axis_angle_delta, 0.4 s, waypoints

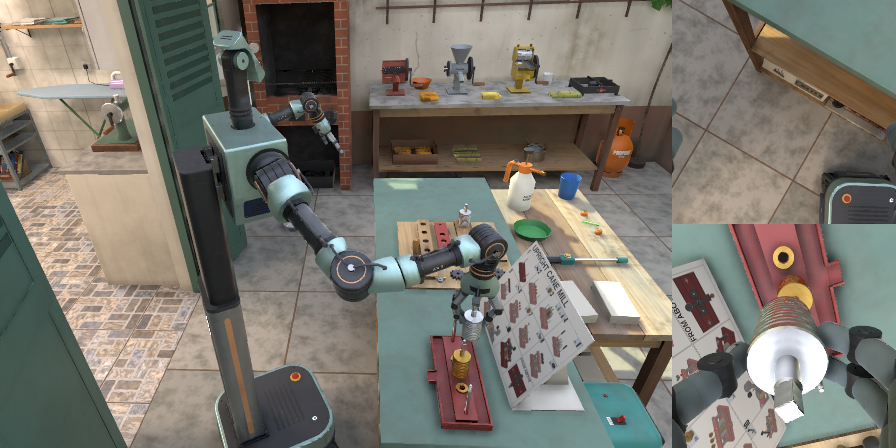R 447 -610 257, 0 1 -100, -73 68 0, 39, tips 0 -28 145, 12 28 146, -12 28 146. L 544 487 310, 44 0 -90, 0 -100 0, 126, tips 0 75 145, 12 -74 147, -12 -74 147. Base. Camera -203 -1267 1100, 33 78 -53, 91 -41 -4

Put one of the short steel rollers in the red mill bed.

right position: -3.1 -3.4 -2.9; rotation: -0.12 0.86 -0.49 1.0; gripper: 2.4; thumb: 0.0 3.4 -1.5; index: 0.0 -2.7 -0.9; middle: 0.0 -2.8 -0.9
left position: -0.2 0.1 0.1; rotation: -0.74 -0.67 0.05 0.1
base: 0.0 0.0 0.0
